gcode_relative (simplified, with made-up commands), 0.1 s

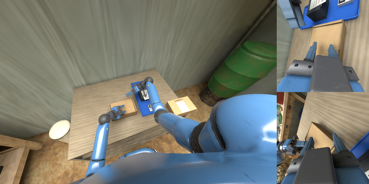R 619 -92 941, 9 78 -62, 62 -53 -58, 66. L 507 -10 903, 53 -60 -60, -76 -2 -65, 42. Base. Head -17 52. Camera 101 -22 1631, 59 -18 -79, -29 -96 0

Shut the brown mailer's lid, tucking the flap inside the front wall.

T1 G91 G1 X0.1 Y-0.4 Z0.7
T2 G91 G1 X-0.1 Y0.0 Z0.6 A0.0 B0.0 C0.0 S42.5
